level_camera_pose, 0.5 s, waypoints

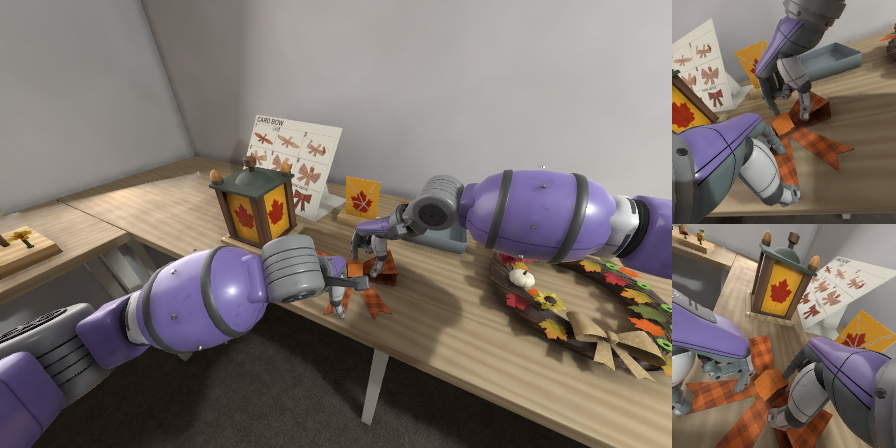R 65 360 373, -14 99 -9, -55 0 83, 32, tips 15 14 124, 15 78 126, 6 44 74, -10 40 66. L 13 390 299, 21 98 -2, -11 1 -99, 32, tips 15 -14 124, 15 -79 125, 6 -44 74, -10 -40 66. Base. Camera 406, 0 56 83, 100 0 0
R516590343486599491445500583032t500500500i500500500m500500500r500500500 L503598325521598498489501401032t500500500i500500500m500500500r500500500 B500500500

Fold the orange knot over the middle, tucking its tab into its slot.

R516592340471595511446475581031t500500501 L503599325521598498489500401028t499497500i499501501r500501500
